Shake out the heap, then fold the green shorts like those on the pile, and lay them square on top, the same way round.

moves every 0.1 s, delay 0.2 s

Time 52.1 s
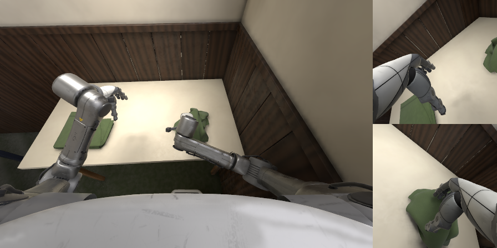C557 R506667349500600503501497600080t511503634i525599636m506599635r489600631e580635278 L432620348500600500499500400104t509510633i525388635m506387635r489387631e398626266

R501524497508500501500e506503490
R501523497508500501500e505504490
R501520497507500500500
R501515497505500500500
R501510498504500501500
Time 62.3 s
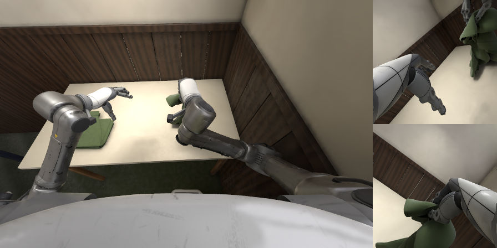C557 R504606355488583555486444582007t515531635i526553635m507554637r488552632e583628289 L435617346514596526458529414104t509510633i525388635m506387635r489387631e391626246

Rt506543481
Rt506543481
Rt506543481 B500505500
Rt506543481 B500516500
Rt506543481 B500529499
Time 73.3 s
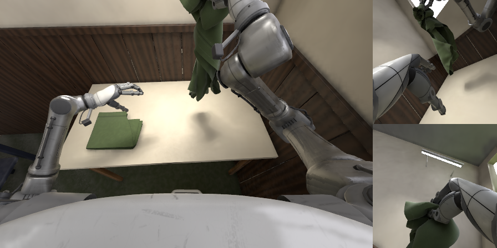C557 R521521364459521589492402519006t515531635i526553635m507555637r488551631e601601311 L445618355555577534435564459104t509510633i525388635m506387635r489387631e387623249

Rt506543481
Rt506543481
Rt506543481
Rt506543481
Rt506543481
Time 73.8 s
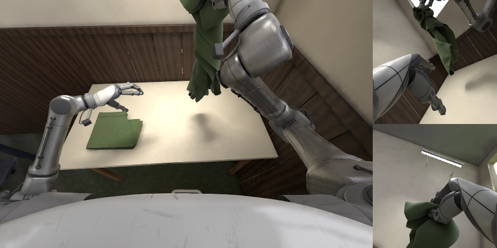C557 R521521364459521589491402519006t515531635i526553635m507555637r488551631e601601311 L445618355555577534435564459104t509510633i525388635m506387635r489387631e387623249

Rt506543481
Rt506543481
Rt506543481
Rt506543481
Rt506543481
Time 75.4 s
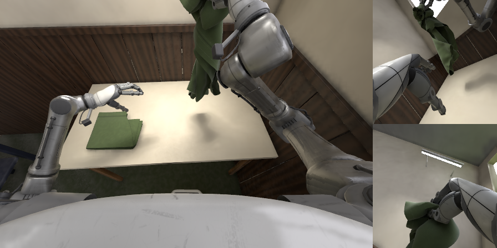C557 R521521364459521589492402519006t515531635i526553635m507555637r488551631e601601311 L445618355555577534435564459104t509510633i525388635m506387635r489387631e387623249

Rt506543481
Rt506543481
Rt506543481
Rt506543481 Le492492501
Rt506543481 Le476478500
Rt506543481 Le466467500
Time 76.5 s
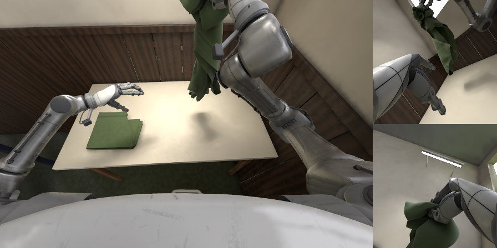C557 R521521364459521589491402519006t515531635i526553635m507555637r488551631e601601311 L446618355555577533435564459104t509510633i525388635m506387635r489387631e371606248

Rt506543481 Le484464511
Rt506543481 Lt500499500i500501500m500501500r500501500e488468512
R500498500t506543481 L502498499500499498500t501495501i500505501m500505500r500505500
R499499501t506543481 L504498498499497497500t501492500i500508500m500508500r500508500
R497499503500501500500t506543481 L506498498498495495500t502491500i500509500m500510500r500510500
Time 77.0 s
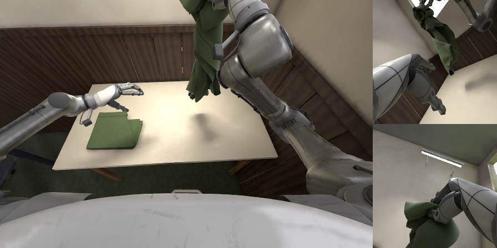C557 R521521364459521589492402519006t515531635i526553635m507555637r488551631e601601311 L445618355555577534435564459104t509509633i525389635m506388635r489387631e361585253

R496498505t506543481 L508497498497494492500t502490500i500509500m500511500r500510500
R494498507501501500500t506543481 L511497498496492490500t501495500i500505500m500511500r500511500
R493499508501502500500t506543481 L513496498496490489500t501494500i500505500m500505500r500505500
R493499509t506543481 L514496498496490489500t501495500i500504500m500503500r500504500
R493499508500502500500t506543481 L514496498496490489500t500497500i500501500
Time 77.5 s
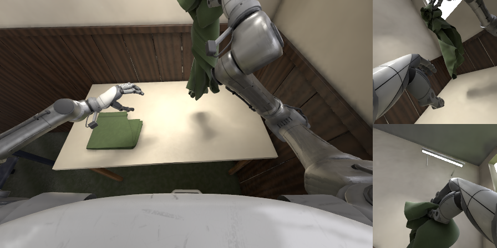C557 R518521368461520590492402519006t515531635i526553635m507555637r488551631e598601313 L450617355561570536450570448077t511496634i525402636m506404635r489404631e360584252

R494499508t506543481 L514495498496490489500t501487500i500507500m500505500r500501500
R494499508501502500500t506543481 L514496498495490489500t500499500i500502500m500501500
R494498508501502500500t506543481 L514496498495490489500t500502500
R494498508501502500500t506543481 L515496498496490489500
R493499508500502500500t506543481e492497505 L515496498496490489500
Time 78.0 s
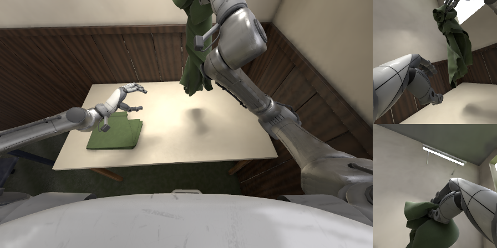C557 R514521373464521591492402519006t515531635i526553635m507555637r488551631e592601315 L456615355567561542475572436062t513486634i525408636m506408635r489406631e358574259

R494499508500502500500t506543481 L516496497495491489500
R494498508t506543481 L516496498495491489500
R494499508501501500500t506543481 L517496498496490489500
R494498508501502500500t506543481 L516496498496490489500
R494498507501502500500t506543481 L517496497496490489500
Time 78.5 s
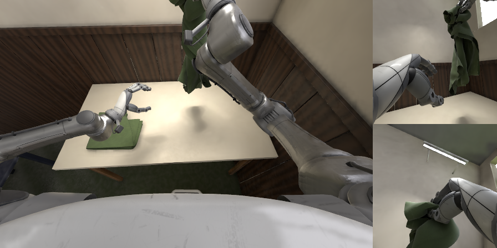C557 R509521379467521592493402520006t515531635i526553635m507555637r488551631e587600317 L465613355570549551506568427069t512492634i525407636m506407635r489406631e361578264

R494498507500502500500t506543481 L517496497495490489500
R494499507500502500500t506543481 L517496497495490489500
R495499508t506543481 L518496498496490489500e520534505
R495499508501502500500t506543481 L518496499496490488500
R495498507t506543481 L519495500496490488500
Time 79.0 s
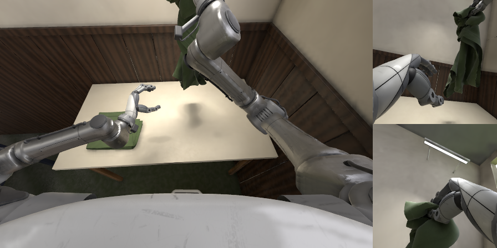C557 R506521384470521593494402520006t515531635i526553635m507555637r488551631e581599319 L473611354569540560531558425069t512492634i525407636m506407635r489406631e368592268

R494498507500502500500t506543481 L519495500495490489500
R495498507500502500500t506543481 L520495501495490489500
R495499507501502500500t506543481 L520495502496490489500e538537504
R495499508501502500500t506543481 L520495503496490489500e542537502
R495498507t506543481 L521495503496490489500
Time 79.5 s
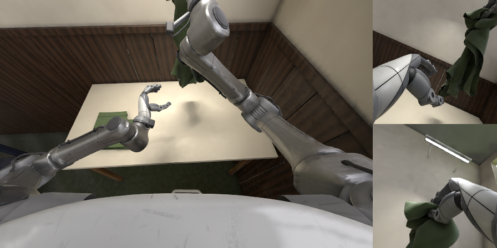C557 R502521389473521594494402520006t515531635i526553635m507555637r488551631e576598320 L482608355565531569557541429069t512492634i525407636m506407635r489406631e382610271

R495498507500502500500t506543481 L521495503495490489500
R495498507t506543481e493495504 L521494504495490489500
R495498507501502500500t506543481e494495503 L522494504496490489500
R495499507501502500500t506543481e493497502 L522495504496490489500
R496498506t506543481 L520495504496490490500
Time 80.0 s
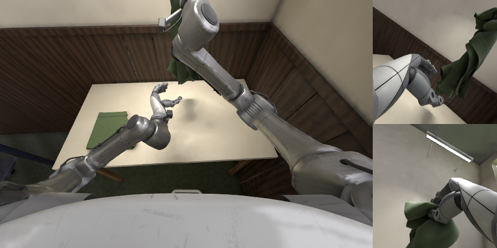C557 R499521394477521595495402520006t515531635i526553635m507555637r488551631e571596322 L492606358557525579576521438069t512492634i525407636m506407635r489406631e406628273

R496498504500501500500t506543481 L518495503497492491500
R497498503500502500500t506543481e498495503 L514495502498494493500
R498498502t506543481e503493504 L509497501498496495500
Rt506543481e504496502 L505498500
Rt506543481
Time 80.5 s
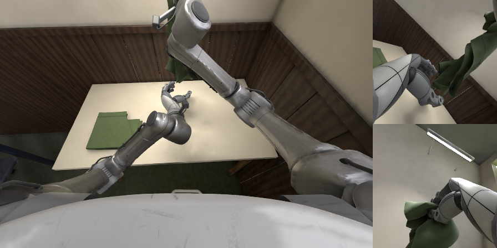C557 R496521399480521596496402520006t515531635i526553635m507555637r488551631e568594323 L502603361547521586587502451069t512492634i525407636m506407635r489406631e429635275

Rt506543481
Rt506543481 L500500498500499500500
Rt506543481
Rt506543481 L501499499500500500500
Rt506543481
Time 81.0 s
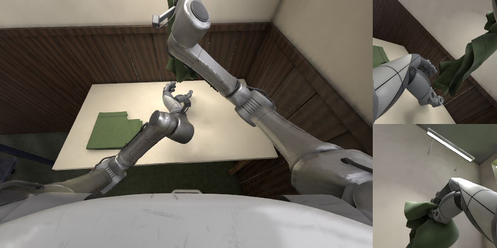C557 R496521399480521596496402521006t515531635i526553635m507555637r488551631e569593324 L503603361546521586588500453069t512492634i525407636m506407635r489406631e432636276

Rt506543481
Rt506543481
Rt506543481
Rt506543481
Rt506543481
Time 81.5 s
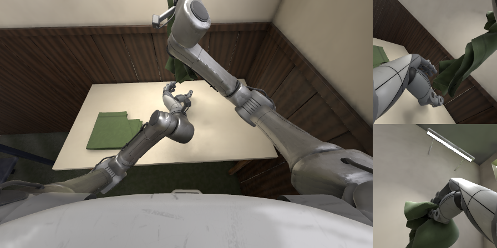C557 R496521399480521596496402521006t515531635i526553635m507555637r488551631e568593323 L503603362546521586588500453069t512492634i525407636m506407635r489406631e432636276

Rt506543481
Rt506543481
Rt506543481
Rt506543481
Rt506543481
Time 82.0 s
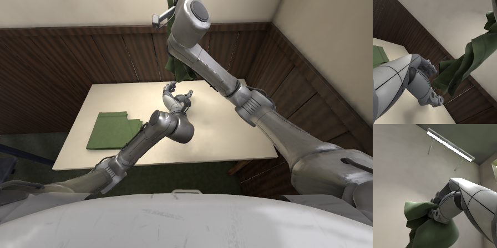C557 R496521399480521596496402521006t515531635i526553635m507555637r488551631e568593323 L503603362546521586588500453069t512492634i525407636m506407635r489406631e432636276

Rt506543481
Rt506543481
Rt506543481
Rt506543481
Rt506543481
Rt506543481
Rt506543481
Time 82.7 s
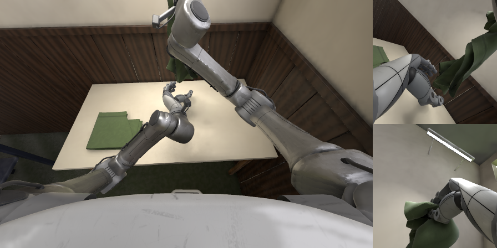C557 R496521399480521596496402521006t515531635i526553635m507555637r488551631e568593324 L503603362546521586588500453069t512492634i525407636m506407635r489406631e432636276

Rt506543481
Rt506543481
Rt506543481
Rt506543481
Rt506543481
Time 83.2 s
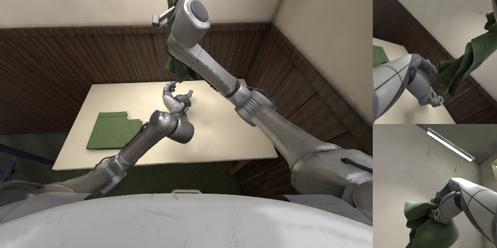C557 R496521399480521596496402521006t515531635i526553635m507555637r488551631e568593324 L503603362546521586588500453069t512492634i525407636m506407635r489406631e432636276

Rt506543481
Rt506543481 Lt500502500i500498500m500498500r500498500
Rt506543481 L502500501500499498500t499504500i500496500m500496500r500496500
Rt506543481 L504501505501498496500
Rt506543481 L506502509501498495500
Rt506543481 L508503511501497493500
Rt506543481 L509504513501496491500
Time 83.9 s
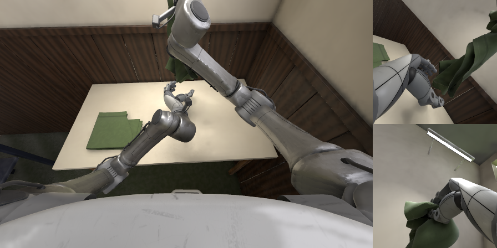C557 R496521399480521596496402521006t515531635i526553635m507555637r488551631e569593324 L504604364545519587589497454076t511495634i525403636m506403635r489402631e434636276

Rt506543481 L509504514501495490500
Rt506543481 L509503515501495490500
Rt506543481 L510502516501496490500
Rt506543481 L509502516501496491500
R500499498t506543481 L508501516501496491500
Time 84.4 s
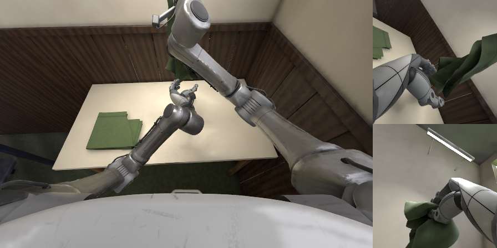C557 R496521399480521596496402521006t515531635i526553635m507555637r488551631e568593323 L508606372541509591590482461077t511495634i525403636m506403635r489402631e444637277

Rt506543481 L508500515501496492500
Rt506543481 L508500516501497495500
Rt506543481 L507499517501499497500
Rt506543481 L507499516500499497500
Rt506543481 L507499516
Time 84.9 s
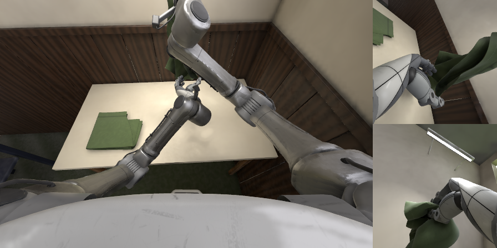C557 R496521399480521596496402521006t515531635i526553635m507555637r488551631e568593323 L512606381536502593589470466077t511495634i525403636m506403635r489402631e454635280

Rt506543481 L507499516500499498500e508491515
Rt506543481 L505499515
Rt506543481 L504499512500500499500
Rt506543481 L503499508500500499500e502493511
Rt506543481 L502499505e498493511
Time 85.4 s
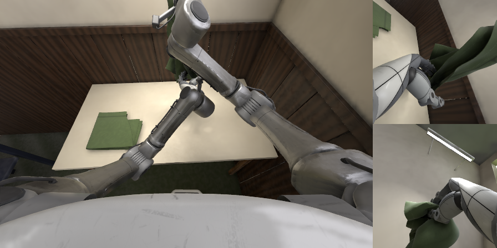C557 R496521399480521596496402521006t515531635i526553635m507555637r488551631e568593323 L516606392534501594589467468077t511495634i525403636m506403635r489402631e459631286

Rt506543481 Le498496508
Rt506543481
Rt506543481
Rt506543481
Rt506543481
Rt506543481
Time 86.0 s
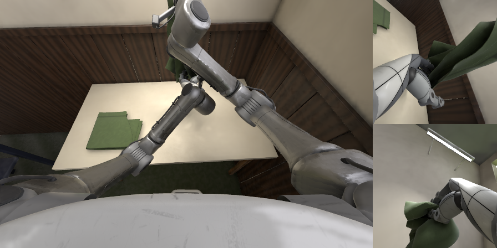C557 R496521399480521596496402521006t515531635i526553635m507555637r488551631e568593323 L517606394534500594588466468077t511495634i525403636m506403635r489402631e459629290

Rt506543481 L499499499
Rt506543481 L498499499
Rt506543481
Rt506543481
Rt506543481 L500498498
Rt506543481 Lt500499500m500501500r500501500
Rt506543481 Lt501496500i500504500m500504500r500504500
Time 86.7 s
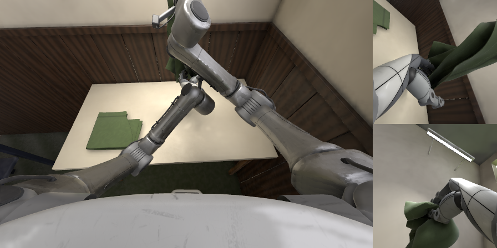C557 R496521399480521596496402521006t515531635i526553635m507555637r488551631e568593323 L517606394534500594588466468077t511495634i525403636m506403635r489402631e458629290

Rt506543481 Lt501495500m500505500r500505500
Rt506543481 Lt501495500i500504500m500505500r500505500
Rt506543481 Lt501495500i500504500m500505500r500505500
Rt506543481 Lt501496500i500505500m500505500r500505500
Rt506543481 Lt501496500i500505500m500505500r500505500
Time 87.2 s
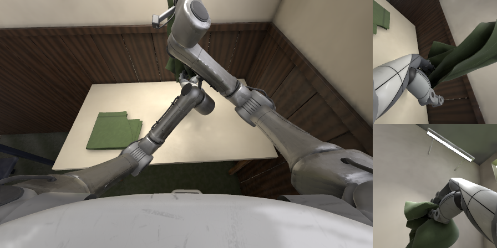C557 R496521399480521596496402521006t515531635i526553635m507555637r488551631e568593323 L517606394534500594588466468067t512490634i525407636m506408635r489407631e458629290

Rt506543481 Lt501496500i500505500m500505500r500505500
Rt506543481 Lt501496500i500505500m500505500r500505500
Rt506543481 Lt501496500i500505500m500505500r500505500
Rt506543481 Lt501496500i500505500m500505500r500505500
Rt506543481 Lt501496500i500505500m500505500r500505500
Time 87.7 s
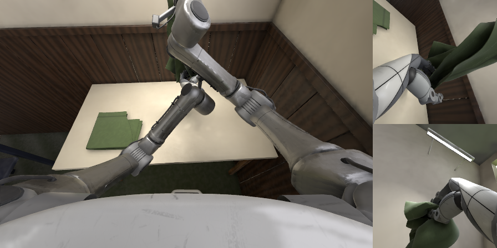C557 R496521399480521596496402521006t515531635i526553635m507555637r488551631e568593323 L517606394534500594588466468052t513484634i525415636m506416635r489415631e458629290

Rt506543481 Lt501496500i500505500m500505500r500505500
Rt506543481 Lt501496500i500505500m500505500r500505500
Rt506543481 Li500505500m500505500r500505500
Rt506543481 Lt501497500i500505500m500505500r500505500
Rt506543481 Lt501497501i500506500m500505500r500505500
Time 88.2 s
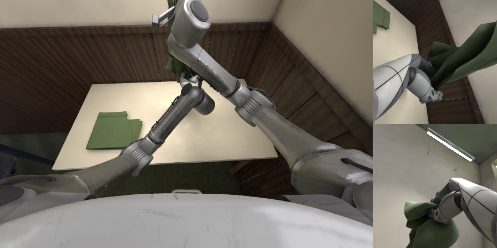C557 R496521399480521596496402521006t515531635i526553635m507555637r488551631e568593323 L517606394534500594588466468038t514478634i525423636m506424635r489424631e458629290

Rt506543481 Lt501496501i500506500m500505500r500505500
Rt506543481 Lt501496500i500506500m500505500r500505500
Rt506543481 Lt501494500i500506500m500505500r500505500
Rt506543481 Lt501494500i500506500m500505500r500505500
Rt506543481 Lt501495500i500506500m500505500r500505500
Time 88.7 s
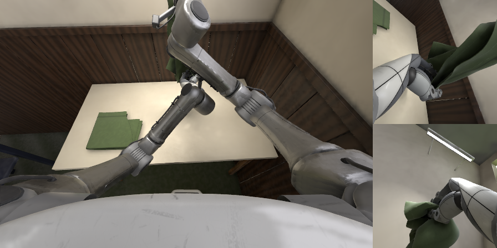C557 R496521399480521596496402521006t515531635i526553635m507555637r488551631e568593323 L517606394534500594588466468026t515473634i525431636m506432635r489431631e458629290

Rt506543481 Lt501495500i500506500m500505500r500505500
Rt506543481 Lt501495500i500506500m500505500r500505500
Rt506543481 Lt501495500i500506500m500505500r500505500
Rt506543481 Lt501495500i500507499m500506500r500505500
Rt506543481 Lt501495500i500507499m500506500r500505500
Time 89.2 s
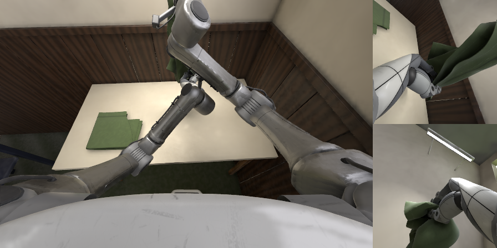C557 R496521399480521596496402521006t515531635i526553635m507555637r488551631e568593323 L517606394534500594588466468007t516464634i525442636m506440636r489440631e458629290

Rt506543481 Lt501495500m500506500r500505500
Rt506543481 Lt501494500m500505499r500505500
Rt506543481 Lt501494499i499503499m500503499
Rt506543481 Lt503479493i497511496m500507496
Rt506543481 Lt504465484i494518491m499512493
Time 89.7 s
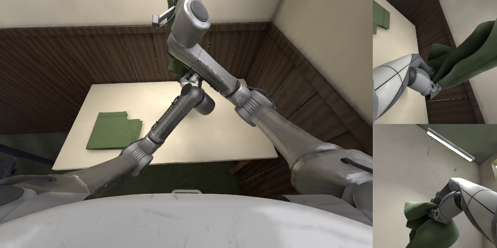C557 R496521399480521596496402521006t515531635i526553635m507555637r488551631e568593323 L517606394534500594588466468000t516462636i526447635m507446637r489447632e458629290

Rt506543481 Lt506459479i493522489m498514492
Rt506543481 Lt505460479
Rt506543481 Lt505460479
Rt506543481 Lt505460480
Rt506543481 Lt505460480
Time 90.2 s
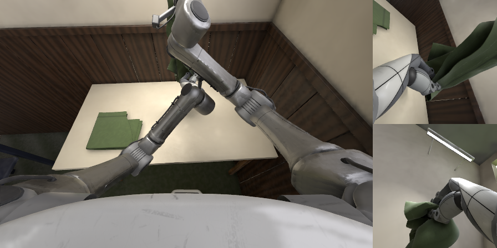C557 R496521399480521596496402521006t515531635i526553635m507555637r488551631e568593323 L517606394534500594588466468000t517459635i526447635m509446636r489448632e458629290

Rt506543481 Lt505460479
Rt506543481 Lt505460479
Rt506543481 Lt505460479
Rt506543481 Lt505460479
Rt506543481 Lt505460479
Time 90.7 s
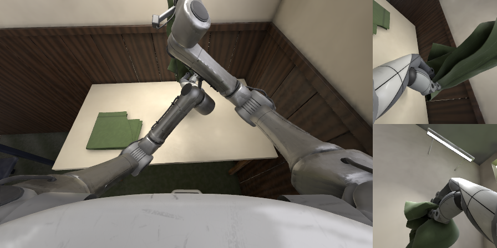C557 R496521399480521596496402521006t515531635i526553635m507555637r488551631e568593323 L517606394534500594588466468000t517459635i526447635m509446637r489448632e458629290

Rt506543481 Lt505460479
Rt506543481 Lt505460479
Rt506543481 Lt505460479
Rt506543481 Lt505460479
Rt506543481 Lt505460479
Rt506543481 Lt505460479
Rt506543481 Lt505460479
R501498498t506543481 L497499498501500502500t505460479
R503499498t506543481 L493499498501501504500t505460479
R506500497499500500500t506543481 L488498498501502507500t505460479
